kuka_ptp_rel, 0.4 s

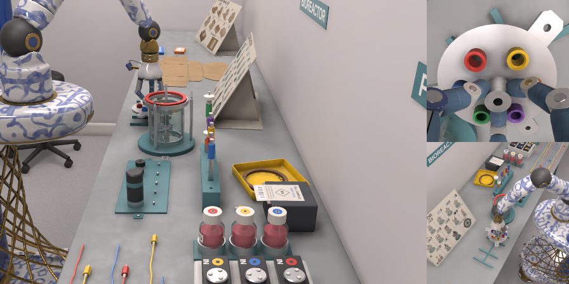R joints -59 40 -14 111 18 31 -4, 353 323 80, 0 0 -100, 79 61 0, 19, tips 0 -17 146, 16 9 147, -14 9 146. Torso joints 578. Base. Camera 705 -1297 668, -7 91 -41, 100 9 3

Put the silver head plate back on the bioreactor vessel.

PTP_REL {A1 -1.04, A2 -12.50, A3 -3.98, A4 -0.05, A5 -5.40, A6 12.14, A7 2.36}
GRIP(3.9)
SET_thumb({thumb_x 0.0, thumb_y 6.6, thumb_z -4.5})
SET_index({index_x -6.0, index_y -3.2, index_z -7.0})
SET_middle({middle_x 6.1, middle_y -4.0, middle_z -6.0})
